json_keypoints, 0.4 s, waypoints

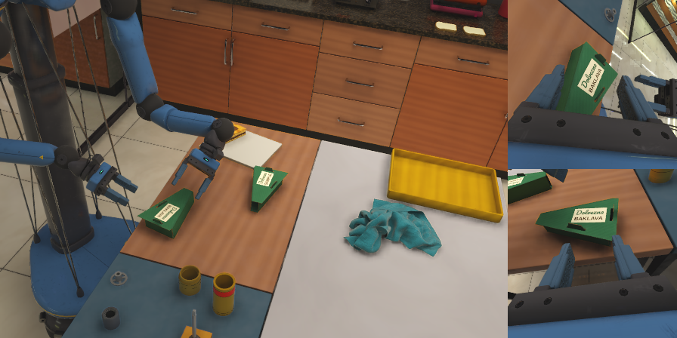R 375 -47 90, 81 37 -45, 41 -91 -1, 55. L 515 70 124, 5 -80 -59, -75 -43 51, 76. Base. Camera 1369 -778 1140, -46 65 -61, 78 62 7
{"right": {"points": [277.2, -91.7, 143.7, 359.4, -12.6, 90.7, 390.2, -81.0, 89.7]}, "left": {"points": [508.7, 166.2, 195.4, 479.4, 49.4, 148.5, 550.9, 90.5, 99.6]}, "base": [0.0, 0.0, 0.000]}

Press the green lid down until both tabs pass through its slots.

{"right": {"points": [276.9, -94.7, 149.4, 358.8, -13.6, 97.3, 391.4, -86.8, 96.2]}, "left": {"points": [501.6, 197.5, 221.9, 471.8, 80.8, 175.3, 543.3, 121.5, 126.1]}, "base": [0.0, 0.1, 0.000]}
